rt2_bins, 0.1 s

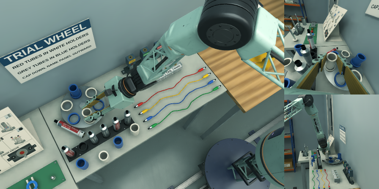R 687 736 1015, 20 74 -64, 97 -26 0, 44. Base. Camera 263 751 2099, 31 -24 -92, -53 -85 4

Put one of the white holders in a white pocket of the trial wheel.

0 128 128 124 128 128 128 196 128 128 128
